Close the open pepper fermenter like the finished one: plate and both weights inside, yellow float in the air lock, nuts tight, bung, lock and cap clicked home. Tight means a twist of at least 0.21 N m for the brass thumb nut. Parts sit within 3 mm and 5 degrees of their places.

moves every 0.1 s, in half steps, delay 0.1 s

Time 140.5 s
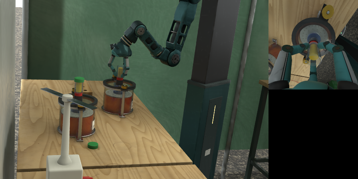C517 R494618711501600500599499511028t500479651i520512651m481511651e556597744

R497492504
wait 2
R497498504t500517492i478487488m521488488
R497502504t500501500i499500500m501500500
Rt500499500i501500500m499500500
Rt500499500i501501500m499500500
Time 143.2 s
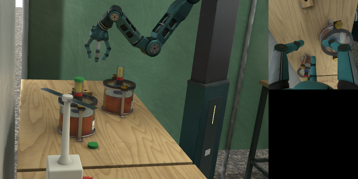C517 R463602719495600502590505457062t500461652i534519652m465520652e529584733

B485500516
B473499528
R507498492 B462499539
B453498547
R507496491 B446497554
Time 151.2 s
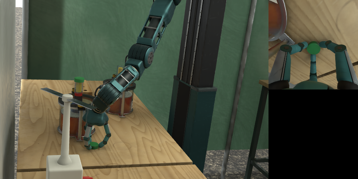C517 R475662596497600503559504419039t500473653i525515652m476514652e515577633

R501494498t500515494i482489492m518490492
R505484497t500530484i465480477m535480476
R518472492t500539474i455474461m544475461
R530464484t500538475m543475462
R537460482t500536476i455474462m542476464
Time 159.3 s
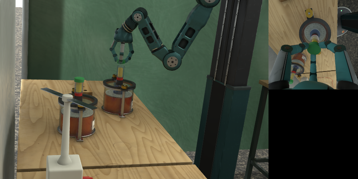C517 R493599711496600500588503452034t500477651i523513650m478513651e553592704

Rt501535478m544480465
Rt501535478m544480465
Rt501535478m544480465
Rt501535478m544480465
R501506498499500502500t501535478m544480465
R503514500t501535478m544480465
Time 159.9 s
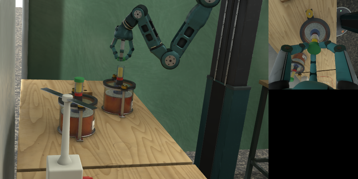C517 R493598711496600500588503452034t500477651i523513650m478513651e553592704

R503516503500500503500t501535478m544480465
R502516501t501535478m544480465
R502514501500500503500t501535478m544480465
R500514500t501535478m544480465
R500514500t501535478m544480465
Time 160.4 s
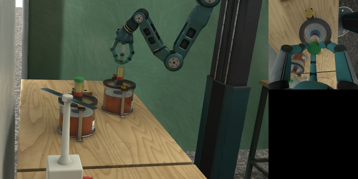C517 R494602712494600500588505452034t500477651i523513650m478513651e557594704

R500512500t501535478m544480465
R503514500t501535478m544480465
R501516498t501534478m544480465
R500512500t501534478m544480465
Rt501534478m544480465
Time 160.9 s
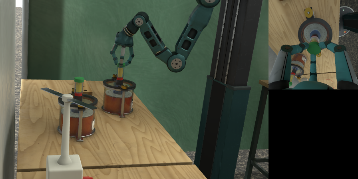C517 R494606711494600500588505452034t500477651i523513650m478513651e560595704

Rt501534478m544480465
Rt501534478m544480465
R500500500t501534479m544480465
R500506500t501534479m544480465
R500514500t501534479m544480465
R500520500t501534478m544480465
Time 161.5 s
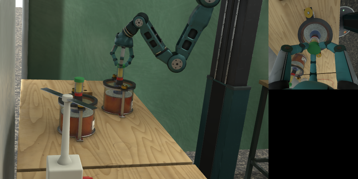C517 R494607712494600500588505452034t500477651i523513650m478513651e561595704

R500526500t501534478m544480465
R501530498t501534479m544480466
R501534498t500536477i457475465m542475464
R500538500
R498538499
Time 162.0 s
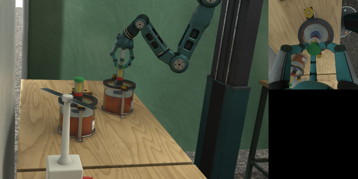C517 R494608712492600500588507452033t500477650i523513649m478512650e562595704

hold
Ri458476468m542476465
hold
hold
R500522500
R500508500
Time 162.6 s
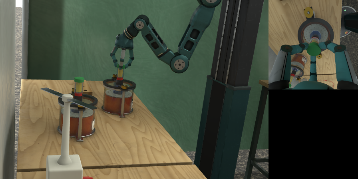C517 R494608712492600500588507452033t500476650i523513649m479512650e562596704

R498500499
R500496500
R500494500i457475466
hold
hold
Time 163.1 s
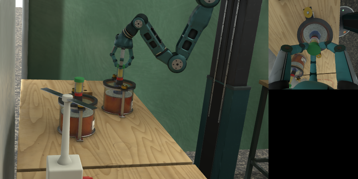C517 R494608712495600500588504452033t500477651i523513650m479512650e561595704

R500500500t500520491i475485487m525486486
R500504500t500501500i499500500m501500500
Rt500499500i500500501m499500500
Rt500499499i501500500
Rt500499499i501500500m499500500
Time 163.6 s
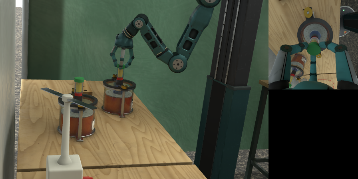C517 R494608712494600500588505452038t500474651i525515651m476514651e561595704

R500500500t500498500i501501500m499501500
R500480500t500489501i508505501m492505501
R498456506500502500500t500483501i516509501m485509501
R489446531501508498500t500480501i518510501m483510501
R479446561500516497500t500481501i517510501m483510501
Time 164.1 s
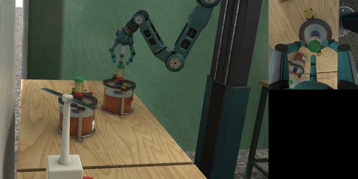C517 R492599716494600500586505449076t500454652i541524652m461523652e555593705

R471458591500524494500t500482500i516509500m484509500
R468472610499528492500t500486500i512507500m487508500
R475482592498524493500i506504500
R487486560500518494500
R496492529
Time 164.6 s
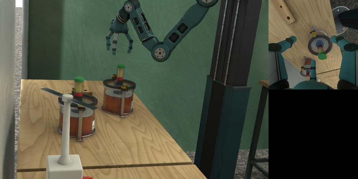C517 R487592738500600499574499433109t500437652i555532653m446531653e541585716

hold
R500500497502500501500
hold
hold
hold
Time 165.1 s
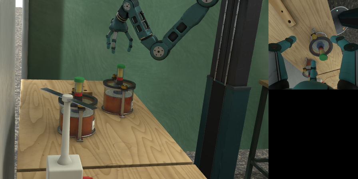C517 R486592739500600500573500432109t500437652i555532653m445532653e541585716

hold
hold
R501500498
hold
hold
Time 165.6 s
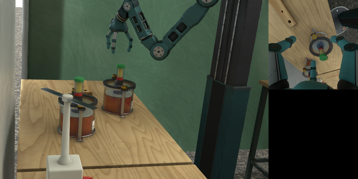C517 R487592738500600500573500432109t500437652i555532653m445532653e541585716

hold
hold
hold
hold
hold
hold
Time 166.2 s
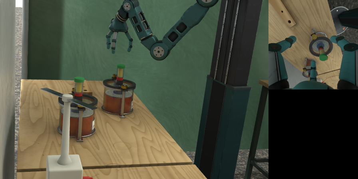C517 R487592739500600500573500432109t500437652i555532653m445532653e541585716

hold
hold
hold
hold
hold
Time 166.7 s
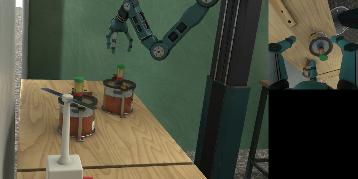C517 R487592739500600500573500432109t500437652i555532653m445532653e541585716

done
